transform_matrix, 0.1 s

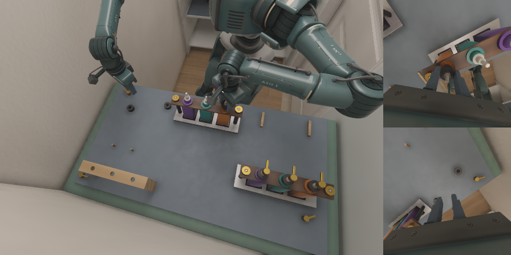R 558 -60 181, -1 0 -100, 14 -99 0, 22. L 327 236 168, 0 0 -100, -8 -100 0, 32. Base. Camera 608 463 783, -19 -36 -91, -77 64 -9
right matrix: 0.990 0.144 -0.005 0.558 0.144 -0.990 0.000 -0.060 -0.005 -0.001 -1.000 0.181; gripper: 0.022
left matrix: 0.997 -0.077 -0.002 0.327 -0.077 -0.997 0.002 0.236 -0.002 -0.002 -1.000 0.168; gripper: 0.032
base: 0.000 0.000 0.000

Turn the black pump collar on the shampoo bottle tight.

left matrix: 0.997 -0.080 -0.002 0.327 -0.080 -0.997 0.002 0.236 -0.002 -0.002 -1.000 0.168; gripper: 0.026
